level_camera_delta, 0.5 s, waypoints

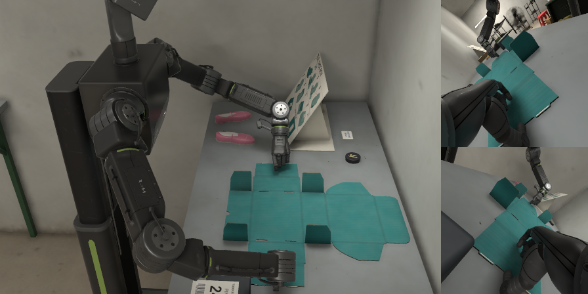R 102 988 913, 2 99 12, 10 -12 99, 32, tips 13 8 91, 13 68 91, 5 37 62, -8 34 55, -18 33 50. L 153 987 1423, -1 99 -12, 10 12 99, 31, tips 14 -8 91, 13 -68 91, 5 -37 62, -8 -34 55, -17 -33 50. Base. Camera 990, -2 53 85, 100 5 0

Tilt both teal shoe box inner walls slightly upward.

R501465511501500501485t500503499i500499500m500500500r500500500l500500500 L498465489499499500485t498496499i500500500m500500500r500500501l500500500 B501500500
